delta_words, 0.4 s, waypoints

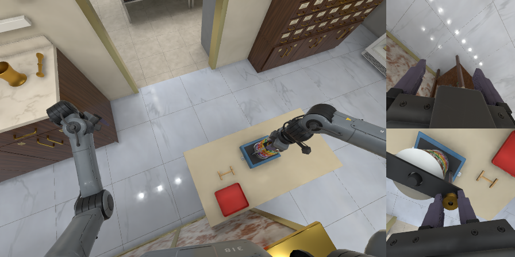R 385 703 187, 0 100 1, -50 1 -86, 29. L -465 677 244, 0 100 0, 49 0 87, 94. Base. Camera 1009, 0 93 36, 100 0 0

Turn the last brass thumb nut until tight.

R left 1 away 1 cw 52 close 29 L right 0 B500500500
